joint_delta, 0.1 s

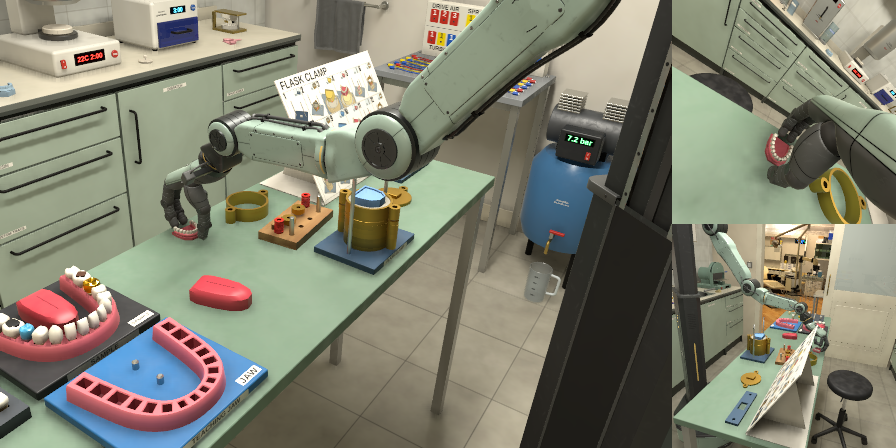R joints 54 31 52 -5 -46 4, 499 -562 875, -3 -2 -100, 55 -83 1, 55, tips 19 19 149, 30 94 150, 8 93 150, -13 48 79. Torso joints 796. Base. Camera 567 557 1489, -28 -83 -48, -95 29 6

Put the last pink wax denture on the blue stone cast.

R500500500500500500498t500502500i500498500m500499500r500499500
